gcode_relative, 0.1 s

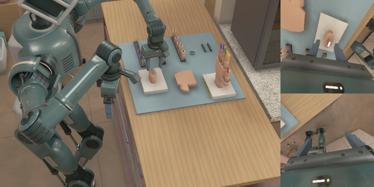R 352 -298 1219, 1 0 -100, 0 -100 0, 110. L 445 165 985, -1 1 -100, -91 -42 1, 48. Base. Camera 574 -1240 2215, -10 70 -70, 99 13 0

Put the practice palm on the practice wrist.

T2 G91 G1 X16.4 Y3.0 Z12.1 A0.5 B1.2 C8.4 S87.5
